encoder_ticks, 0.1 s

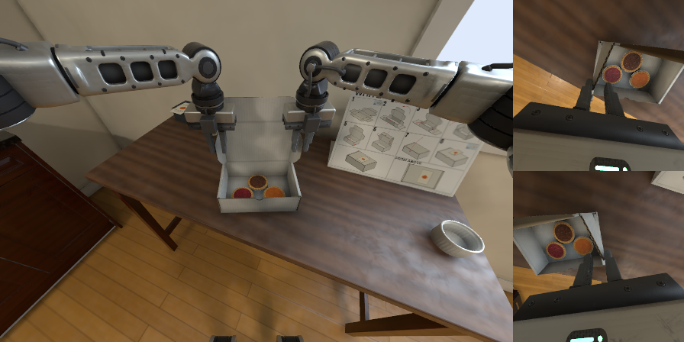R joints 94 28 -91 82 -87 91 -130, 508 -123 195, 2 0 -100, 8 -100 0, 22. L joints 101 26 -101 83 100 -85 54, 503 107 194, 1 0 -100, -3 -100 0, 22. Torso joints 470. Base. Head 0 46. Camera 120 0 495, 70 0 -72, 0 -100 0
3121,2368,1013,2986,1056,3086,564,22,3197,2340,900,2990,3185,1081,2665,22,470,0,0,2048,2048,2569

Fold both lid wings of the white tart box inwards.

3120,2352,1016,2973,1061,3086,652,0,3195,2322,901,2975,3191,1077,2753,0,470,0,0,2048,2048,2569
